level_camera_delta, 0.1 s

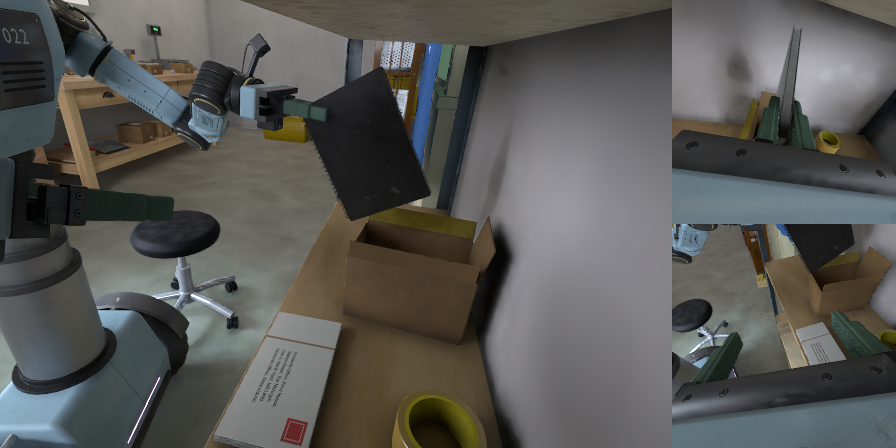R -196 129 282, 40 39 83, 91 -12 -39, 110. L -16 84 575, 94 10 -32, -33 0 -95, 13. Camera 1041, 3 44 90, 100 -6 0

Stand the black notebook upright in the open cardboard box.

R500500500 L508501499500500498488
